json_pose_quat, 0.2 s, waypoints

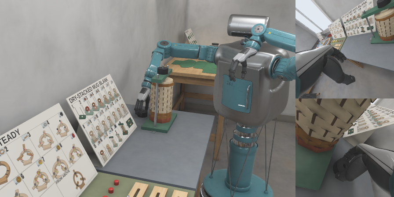R 604 -274 22, 0 0 -100, 94 34 0, 47, tips 15 13 124, 21 75 125, 4 75 125. L 417 180 303, 0 0 -100, -100 0 0, 63, tips 15 -8 124, 21 -86 126, 5 -86 126. Base. Camera 1641 1019 652, -60 -73 -31, -78 63 4
{"right": {"position": [0.604, -0.274, 0.022], "rotation": [0.000, -0.575, -0.818, -0.001], "gripper": 0.047, "thumb": [0.015, 0.013, 0.124], "index": [0.021, 0.075, 0.125], "middle": [0.004, 0.075, 0.125]}, "left": {"position": [0.417, 0.180, 0.303], "rotation": [0.001, -0.706, 0.708, 0.001], "gripper": 0.063, "thumb": [0.015, -0.008, 0.124], "index": [0.021, -0.086, 0.126], "middle": [0.005, -0.086, 0.126]}, "base": [0.000, 0.000, 0.000]}

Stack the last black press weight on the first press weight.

{"right": {"position": [0.604, -0.275, 0.023], "gripper": 0.032, "thumb": [0.017, 0.043, 0.118], "index": [0.020, 0.055, 0.120], "middle": [0.004, 0.064, 0.122]}, "left": {"thumb": [0.015, -0.007, 0.124]}}
